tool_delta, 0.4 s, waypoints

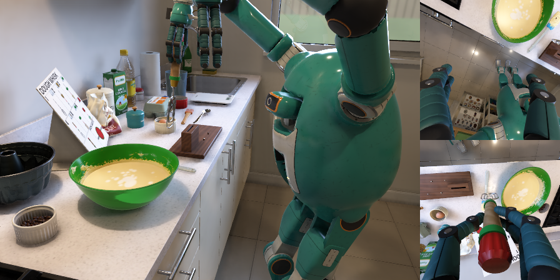R -92 153 1016, -13 99 -10, -24 -13 -96, 14, tips 0 -16 144, 12 15 146, -12 17 146. L -7 97 705, 0 100 -1, -15 1 99, 126, tips 0 75 145, 12 -74 147, -12 -74 147. Base. Camera 497, 1 37 93, 100 -2 0

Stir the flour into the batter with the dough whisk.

R494609523485491500486t500525487i500480492m500478491 L499500500 B500500500
